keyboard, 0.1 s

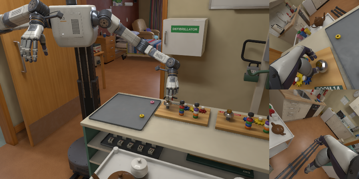R -429 192 868, 0 100 0, -4 0 -100, 96, tips 15 -12 123, 21 106 124, 4 106 125, -13 107 122, -28 104 102. L 210 539 1134, 0 100 0, 18 0 98, 32, tips 15 -24 124, 24 -70 125, 7 -70 125, -10 -41 66, -22 -39 59. Base. Camera 640, -1 39 92, 100 2 0

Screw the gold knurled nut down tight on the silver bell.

L> f4 q1
